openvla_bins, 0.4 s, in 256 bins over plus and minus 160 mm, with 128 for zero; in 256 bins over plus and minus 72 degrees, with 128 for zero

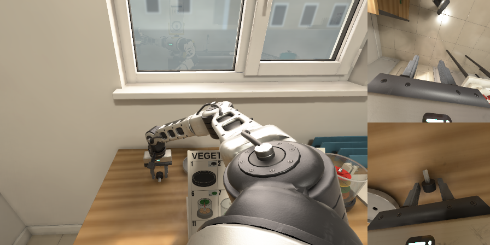R -106 231 751, 1 87 49, -99 6 -10, 45. L -392 289 -29, 0 87 49, 4 49 -87, 49. Base. Head -62 29. Camera 1376, 0 -87 -49

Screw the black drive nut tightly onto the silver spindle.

128 128 128 128 128 128 12 128 128 128 128 128 128 113 128 128 128 128 128
